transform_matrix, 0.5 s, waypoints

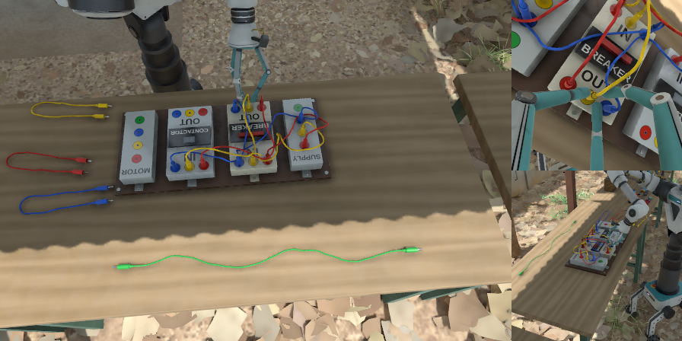R 493 -59 88, 33 -38 -86, -66 -75 7, 16, tips 0 -17 199, 13 7 199, -10 6 198. Base. Camera 917 -498 876, -30 33 -90, 76 65 -2
matrix: 0.672 -0.661 0.335 0.493 -0.545 -0.747 -0.380 -0.059 0.501 0.073 -0.862 0.088; gripper: 0.016; thumb: 0.000 -0.017 0.199; index: 0.013 0.007 0.199; middle: -0.010 0.006 0.198
base: 0.000 0.000 0.000

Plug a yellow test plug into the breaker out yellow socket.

matrix: 0.723 -0.691 0.002 0.498 -0.691 -0.723 0.001 -0.060 0.001 -0.002 -1.000 0.094; gripper: 0.014; thumb: 0.000 -0.013 0.199; index: 0.012 0.006 0.200; middle: -0.012 0.007 0.200
